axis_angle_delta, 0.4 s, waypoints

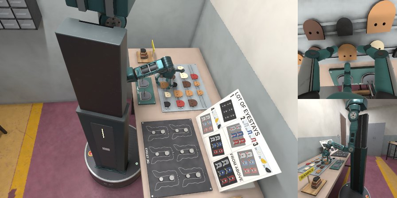R 259 -274 27, 0 0 -100, -96 29 0, 58, tips 0 -36 152, 32 19 152, -32 19 152. Base. Camera -618 -240 979, 60 4 -80, 19 -98 10

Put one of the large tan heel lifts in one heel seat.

position: 0.0 0.0 -0.4; rotation: -0.36 -0.20 0.91 0.2; gripper: 2.6; thumb: 0.0 1.4 -0.2; index: -1.5 -0.9 -0.3; middle: 1.5 -0.9 -0.3
base: 0.0 0.0 0.1
